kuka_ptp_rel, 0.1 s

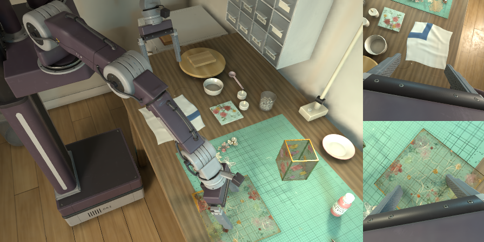R joints 62 88 43 20 27 142, 381 -701 22, 33 -27 -90, -64 -77 0, 110. L joints -37 45 100 52 26 85, 385 -171 179, 3 -45 -89, -100 -6 0, 110. Torso joints 703. Camera 90 -981 845, 27 60 -76, 91 -41 0

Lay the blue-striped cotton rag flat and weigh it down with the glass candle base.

R: PTP_REL {A1 0.77, A2 -0.54, A3 1.27, A4 1.48, A5 -0.32, A6 -2.59}
R: GRIP(110.0)
